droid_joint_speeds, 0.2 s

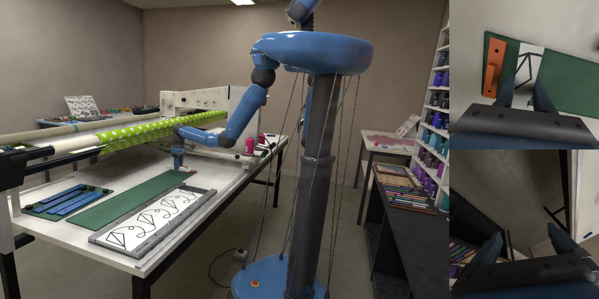R joints 50 1 132 0 -108 31, 335 -519 1064, 27 -33 -91, 96 20 21, 94. L joints 23 22 76 0 -98 11, 535 404 903, 0 0 -100, -55 84 0, 38. Torso joints 777. Base. Camera -846 1156 1422, 76 -60 -25, -61 -79 5

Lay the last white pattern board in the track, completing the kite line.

[-0.01, 0.00, 0.00, -0.01, 0.00, 0.01, 0.00, 0.17, -0.29, 0.69, 0.00, -0.39, 1.28, 0.68, 0.000, 0.000, 0.000, 0.00]
